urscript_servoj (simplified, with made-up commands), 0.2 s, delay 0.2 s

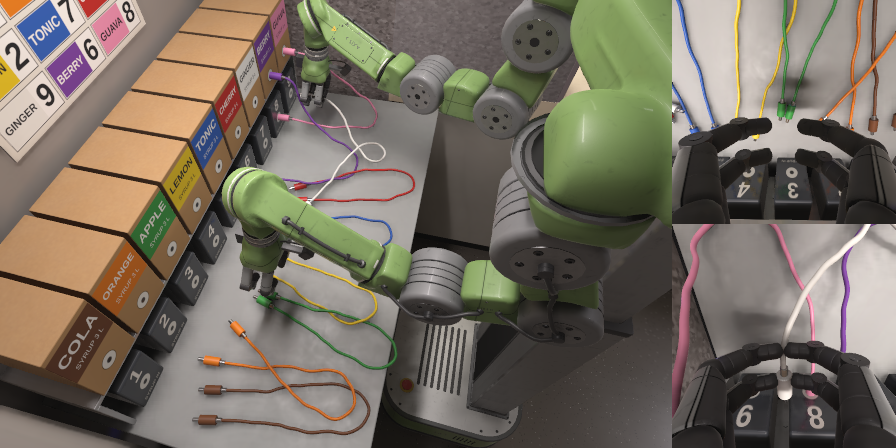R joints 21 6 63 39 134 128 22, 561 -383 953, 9 -3 -99, -1 100 -3, 0, tips 18 -8 130, 18 8 130, -18 14 130, -18 -14 130. L joints -3 -24 81 64 115 154 27, 480 179 998, 10 0 -99, 0 100 0, 24, tips 18 20 131, 18 -20 131, -18 -20 131, -18 20 131. Torso joints 750. Base. Camera 221 503 1721, 19 -53 -83, -96 -27 -4
right: servoj([0.3708, 0.1028, 1.1019, 0.6866, 2.3422, 2.2421, 0.3885])
right: rq_move(255)
right: set_thumb([0.018, -0.008, 0.130])
right: set_index([0.018, 0.008, 0.130])
right: set_middle([-0.018, 0.014, 0.130])
right: set_ring([-0.018, -0.014, 0.130])
left: servoj([-0.0443, -0.4230, 1.4220, 1.1148, 2.0058, 2.6854, 0.4754])
left: rq_move(206)
left: set_thumb([0.018, 0.020, 0.131])
left: set_index([0.018, -0.020, 0.131])
left: set_middle([-0.018, -0.020, 0.131])
left: set_ring([-0.018, 0.020, 0.131])
set_torso([0.750])
set_base([0.000, 0.000, 0.0000])

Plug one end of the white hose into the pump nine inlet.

right: servoj([0.3345, 0.2010, 0.8559, 0.7160, 2.3018, 1.8824, 0.5927])
right: set_thumb([0.018, 0.010, 0.117])
right: set_index([0.018, -0.019, 0.108])
right: set_middle([-0.018, -0.013, 0.110])
right: set_ring([-0.018, 0.014, 0.109])
left: servoj([-0.0443, -0.4257, 1.4240, 1.1161, 2.0049, 2.6862, 0.4745])
left: set_thumb([0.018, 0.021, 0.131])
left: set_index([0.018, -0.019, 0.130])
left: set_middle([-0.018, -0.019, 0.130])
left: set_ring([-0.018, 0.020, 0.130])
set_base([0.000, 0.000, 0.0007])
